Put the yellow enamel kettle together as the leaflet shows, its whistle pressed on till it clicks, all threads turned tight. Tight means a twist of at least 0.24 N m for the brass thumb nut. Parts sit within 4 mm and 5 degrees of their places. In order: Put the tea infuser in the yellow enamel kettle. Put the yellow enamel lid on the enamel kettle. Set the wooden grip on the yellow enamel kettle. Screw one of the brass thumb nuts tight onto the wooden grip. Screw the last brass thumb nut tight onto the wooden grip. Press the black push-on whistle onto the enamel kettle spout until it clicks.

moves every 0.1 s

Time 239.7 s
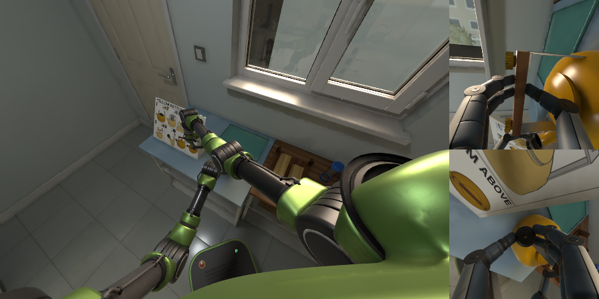C553 R466684394545588514576454547024t500480644i512521646m488521646e503614323 L505675379536514592495599487011t500507640i512479646m488479646e454655250 E482552

R499507499 Lt500486492i500523491m500524491
hold
R501501500
hold
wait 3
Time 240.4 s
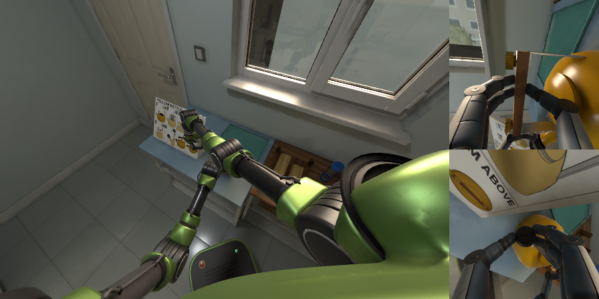C553 R466685394544589513576455547024t500480644i512521646m488521646e502612324 L505675379536514592495599487011t500508640i512480646m488480646e454655250 E482552

hold
R501501500
hold
Ri500479492m500477490
hold
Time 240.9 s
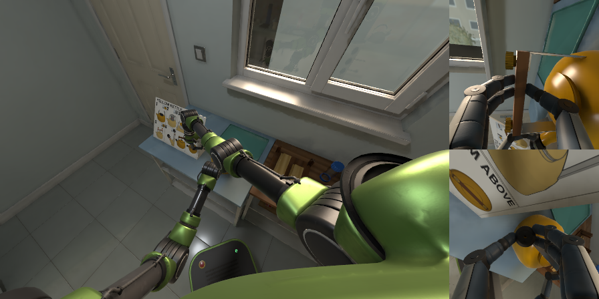C553 R466685394544589513576455547024t500480645i512521646m488521646e502612325 L505674379536514592495599487011t500508640i512480646m488480646e454655250 E482552

hold
R501500500
R502501499
R504503499
R505505498
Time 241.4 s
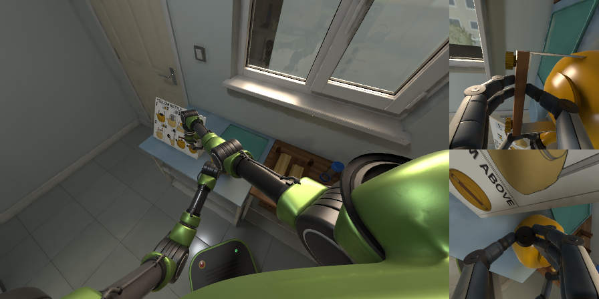C553 R466686394544589514576455547024t500480645i512521646m488521646e503613324 L505674379536514592495599487011t500508640i512480646m488480646e454655250 E482552

R505505498
R505505498
R505505498
R505505498
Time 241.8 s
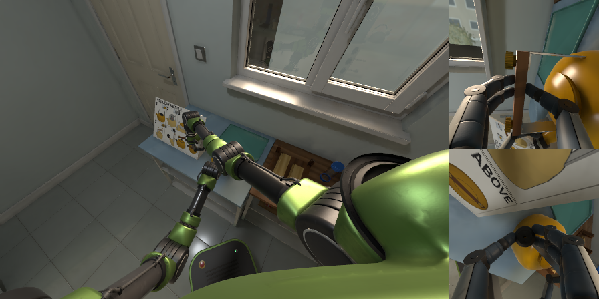C553 R468687393544589513576455547024t500480645i512521646m488521646e504615323 L505675379536514592495599487011t500508640i512480646m488480646e454655250 E482552

R505505498501501500500
R504505498
R504505498
R506507498
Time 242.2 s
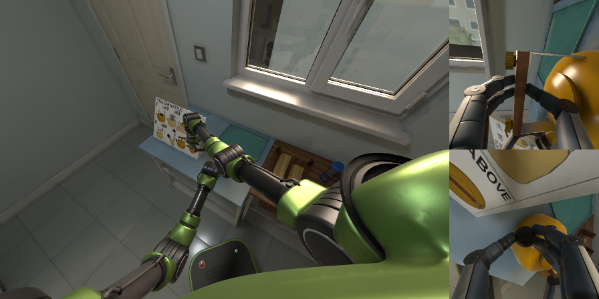C553 R469688393544589514576455546024t500480645i512521646m488521646e505618322 L505675379536514592495599487011t500508640i512480646m488480646e454655250 E482552

R507508498
R508509497
R508510497
hold
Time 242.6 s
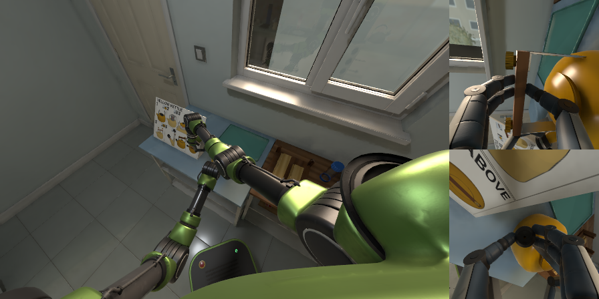C553 R470689393544589515576455546024t500480645i512520645m488520646e506619322 L505675379536514592495599487011t500508640i512480646m488480646e454655250 E482552

Rt500525488i500481493m500481493
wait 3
R506506498
R505504498498500499500
R503503499
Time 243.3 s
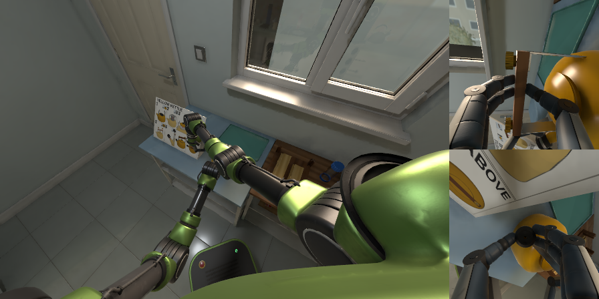C553 R470689393544589515576454546024t500480644i512521645m488521646e505619322 L505674379536514592495599487011t500508640i512480646m488480646e454655250 E482552

R502501500498501499500
R501499500498501499500
R500498500
hold
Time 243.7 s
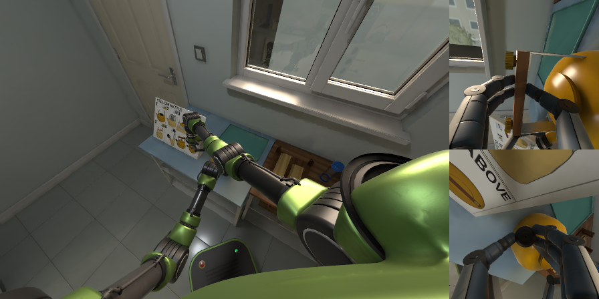C553 R469689393545588513576454547024t500480644i512521646m488521646e504616323 L505674379536514592495599487011t500508640i512480646m488480646e454655250 E482552

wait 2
Rt500513495i500490497m500490497
Rt500501500i500499500m500499500
R500498500t500499500i500501500m500501500
Rt500498500i500503500m500503500
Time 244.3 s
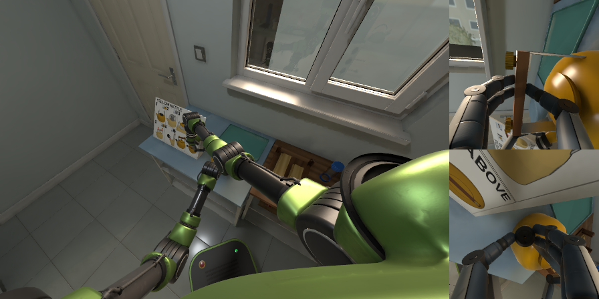C553 R469688393545588513576454547027t500478645i512522646m488522646e504615323 L505674379536514592495599487011t500508640i512480646m488480646e454655250 E482552

Rt500497500i500504500m500504500
Rt500495500i500505500m500505500
Rt500495500
hold
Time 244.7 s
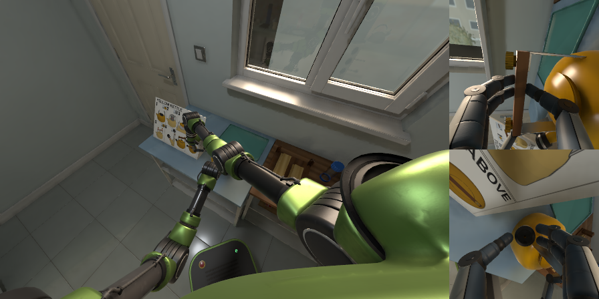C553 R469688393545588513576455547038t500472645i512527646m488528646e504615324 L505675379536514592495599487011t500508640i512480646m488480646e454655250 E482552

Rt500497500
Rt500498501m500501500
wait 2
R496492501 L499508499t500492496i500512496m500512496
R491482503 L499507498t500501500i500501500m500501500
R487468505 Li500499500m500499500
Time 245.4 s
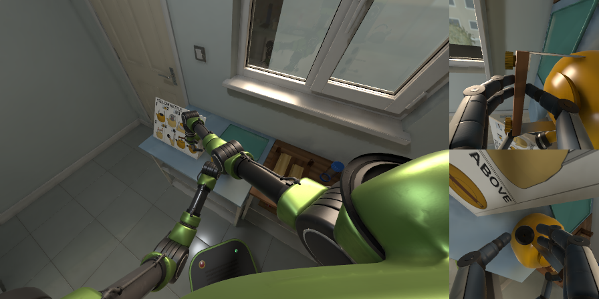C553 R468687393545588513576455547041t500470646i512528646m488528646e503613324 L505675379536514592495599487012t500508640i512479646m488479646e453655250 E482552

R486457505 L499505498t500503500i500499500m500499500
R489446503 Lt500504501i500499500m500499500
R494440501 L500502498t500510502i500499499m500499499
R498439499 L498501493t500512504i500499500m500499500
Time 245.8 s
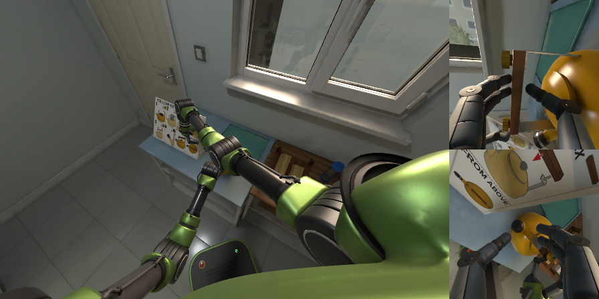C553 R463668395545588513576455547041t500470646i512528646m488528646e501610324 L504676378536516592494599485023t500513641i512472647m488472647e454655249 E482552

R500443499 L495500486t500512504i500499500
R501453498499500500500 L492497478t500509503
R501465498 L490495472
R501480498 L489492470t500503501i500501500
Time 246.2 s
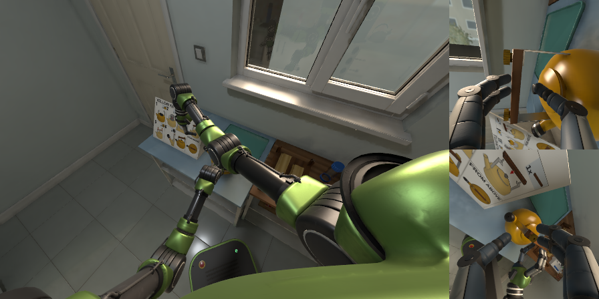C553 R463652395545589512576455547041t500470646i512528646m488528646e500607325 L502675372536517592494599485036t500524645i512471647m488472647e451657242 E482552

L489490471i500503500m500502500
L491489476t500501500
L494490482t500501500
L497493489
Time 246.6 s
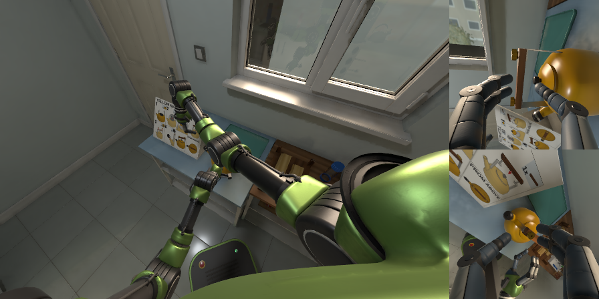C553 R463648395545589512576455547041t500470646i512528646m488528646e500606326 L498672362536517592494599484036t500526645i512474647m488473647e448659234 E482552

hold
hold
L500500499
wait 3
R500499498 L501500499
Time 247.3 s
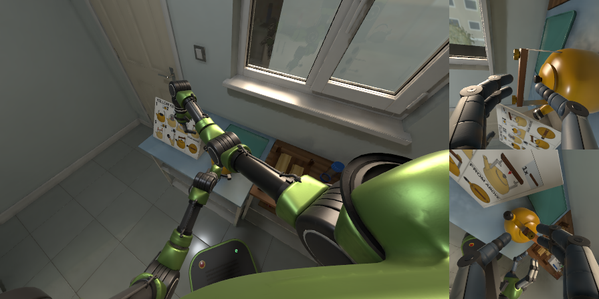C553 R463648395545589512576455547041t500470646i512528646m488528646e500606326 L498671361536516592494599485036t500527645i512474647m488474647e447659233 E482552

R500499497
L501500500
R501499498
hold
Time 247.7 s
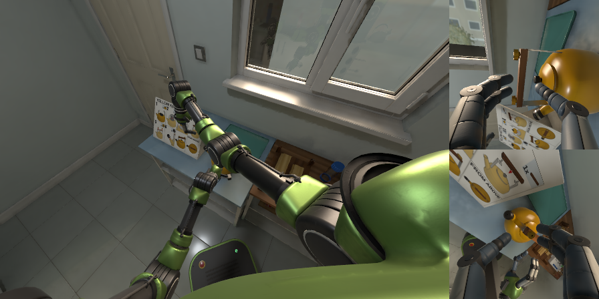C553 R463648394545589512576455547041t500470646i512528646m488528646e500606325 L498671361536516592494599485036t500527645i512474647m488474647e448659233 E482552

hold
hold
hold
hold
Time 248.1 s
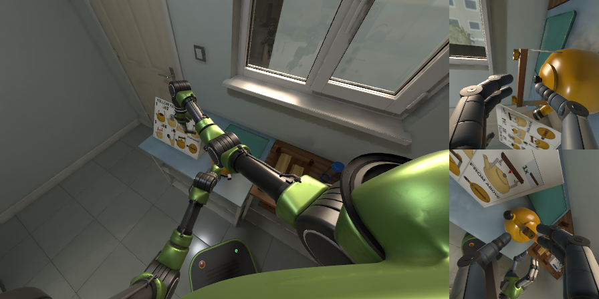C553 R463648394545589512576455547041t500470646i512528646m488528646e500606325 L498671361536516592494599485036t500527645i512474647m488474647e448659233 E482552

hold
hold
hold
hold
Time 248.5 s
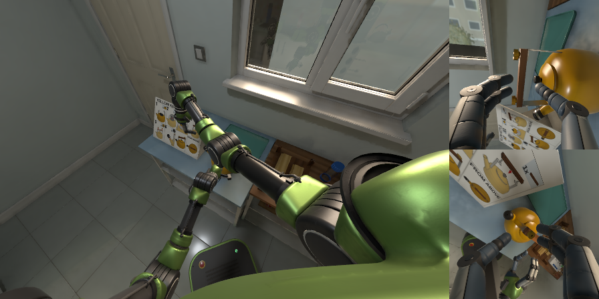C553 R463648394545589512576455547041t500470646i512528646m488528646e500606325 L498671361536516592494599485036t500527645i512474647m488474647e448659233 E482552

done
